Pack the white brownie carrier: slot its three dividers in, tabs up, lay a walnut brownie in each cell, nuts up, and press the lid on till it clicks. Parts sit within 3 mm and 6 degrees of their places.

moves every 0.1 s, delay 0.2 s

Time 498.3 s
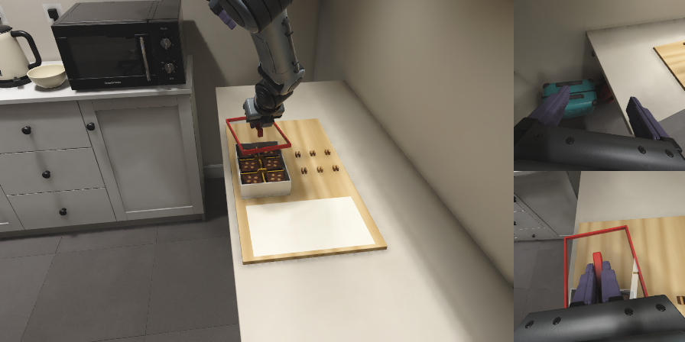C537 R500630476481576563596501528013e500523383 L483603630568568474464500407094e373523622

R505501459502507500500
R504501467502506500500
R503501476501504500500
R503501484500502500500
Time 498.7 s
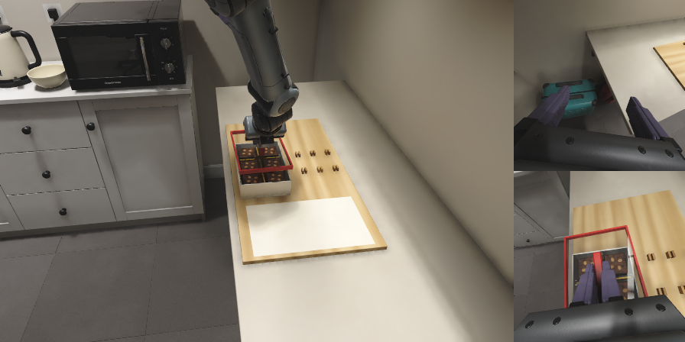C537 R502631456489574567599500516013e493515373 L483603630568568474464500407094e373523622

R502501492500501500500
R500500498
hold
hold
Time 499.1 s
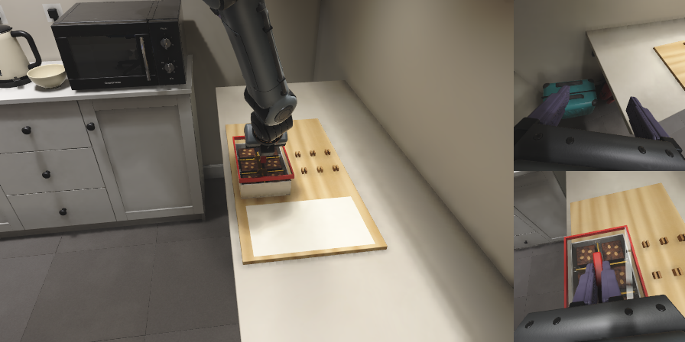C537 R503631450491573568599500513013e491513370 L483603630568568474464500407094e373523622

R500504501
R499507502
R499509502
R500509500
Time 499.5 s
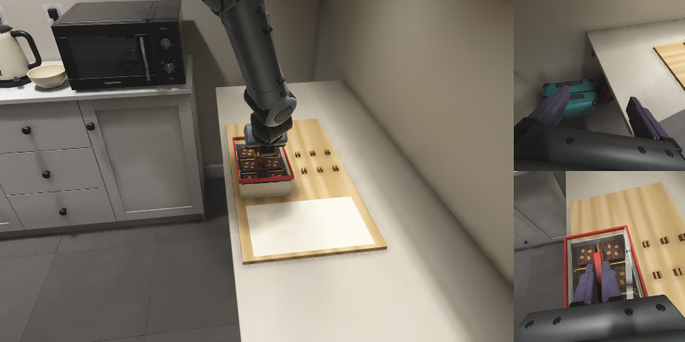C537 R503632450491573568599500513013e491513370 L483603630568568474464500407094e373523622

R500507500
R500506500
R500506501
R499507501
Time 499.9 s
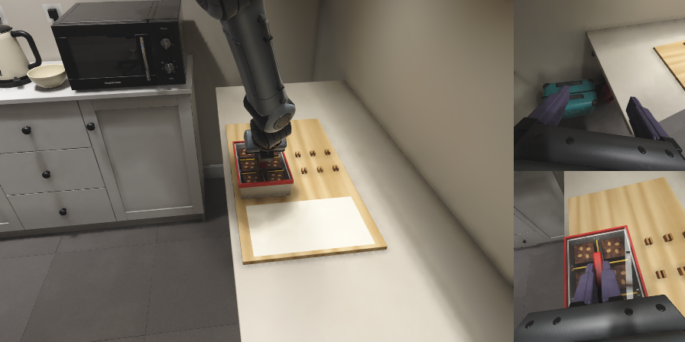C537 R503636450491573568599500513013e492516372 L483603630568568474464500407094e373523622

R499509501
R499511501
hold
hold
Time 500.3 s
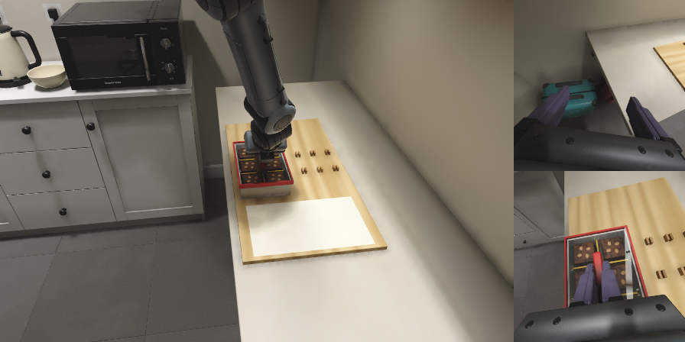C537 R503636450491573568599500513013e492517372 L484603630568568474464500407094e373522622

R499506501
R499503501499501500523
R499502501
hold
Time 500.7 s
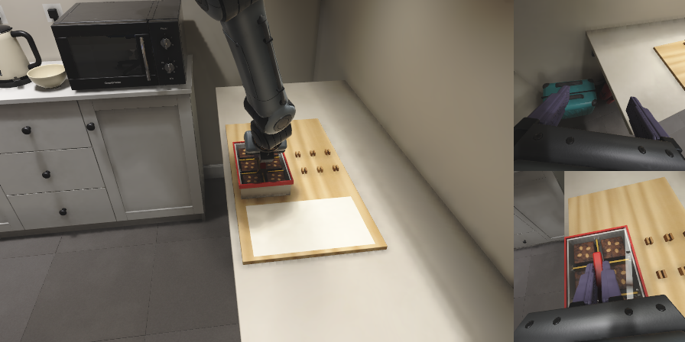C537 R503636450491573568599500513013e491517372 L483603630568568474464500407094e373523622

hold
hold
hold
R501498499500500500500
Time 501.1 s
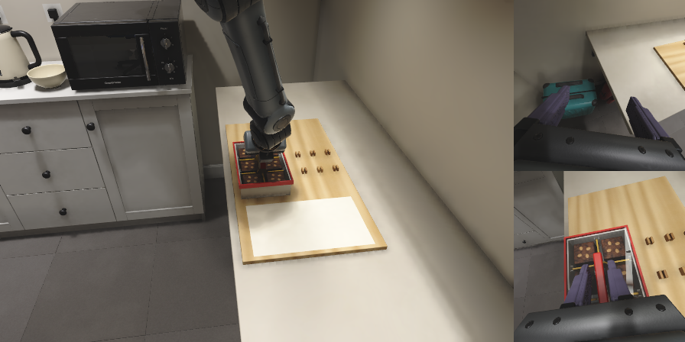C537 R502637451491573568599500513035e492517372 L483603630568568474464500407094e373523622

R501492500
R500485500
R496477499
R490471498
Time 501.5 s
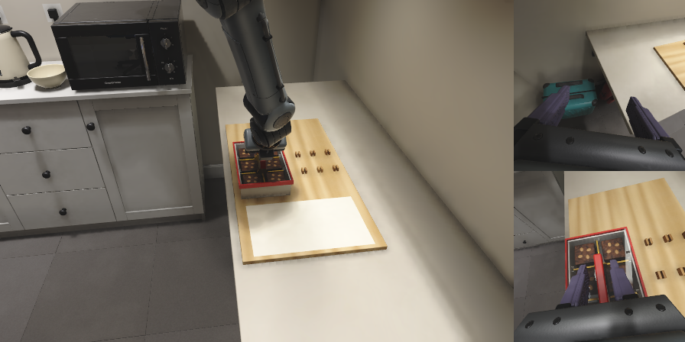C537 R503633450491573567599500512036e491514371 L483603630568568474464500407094e373522622

R481469497
R473469496
R472472496
R476476496
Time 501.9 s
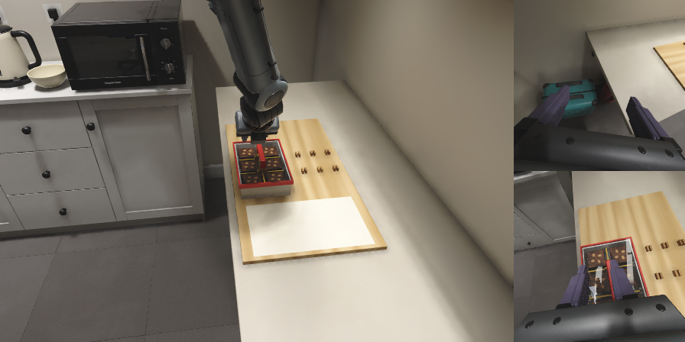C537 R495619449492573567599500512036e487503364 L483603630568568474464500407094e373523622

R481481497
R486487498
R493493499
hold
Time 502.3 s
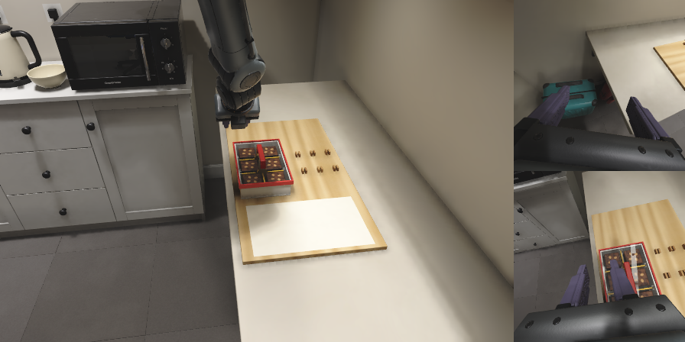C537 R486611448492573567599500512036e484496362 L483603630568568474464500407094e373523622

R500500500
hold
hold
hold
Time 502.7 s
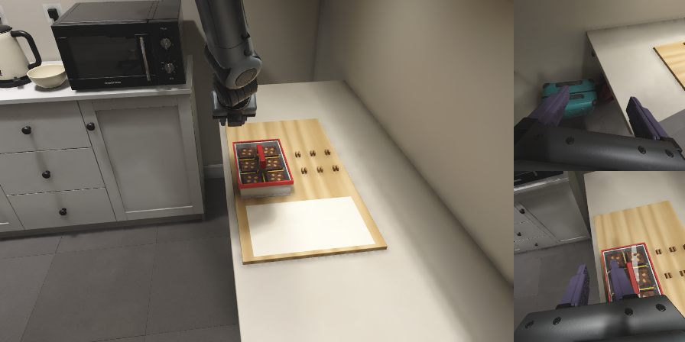C537 R485610448491573568599500512036e484494361 L483603630568568474464500407094e373523622

hold
hold
hold
hold
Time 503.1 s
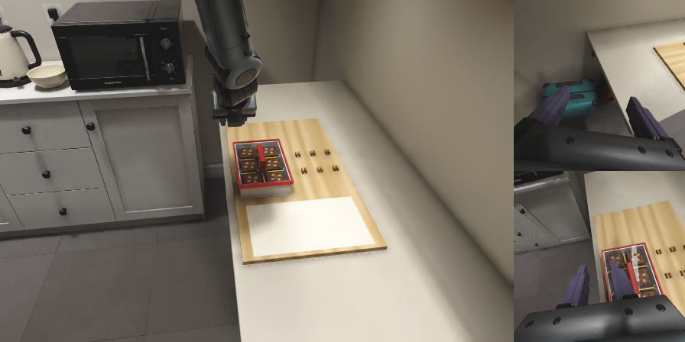C537 R485610448491573568599500512036e484494361 L483603630568568474464500407094e373523622

hold
hold
hold
hold
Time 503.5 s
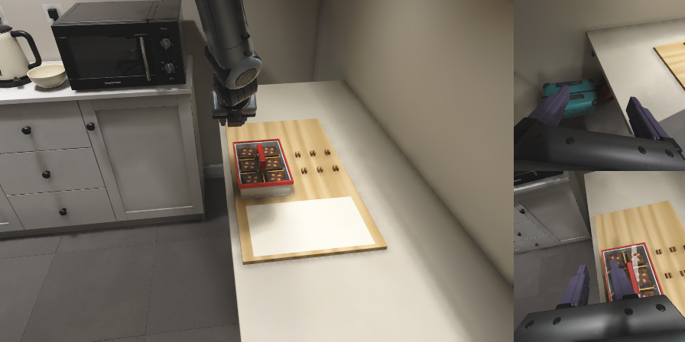C537 R485610448491573568599500512036e484494361 L483603630568568474464500407094e373523622

done
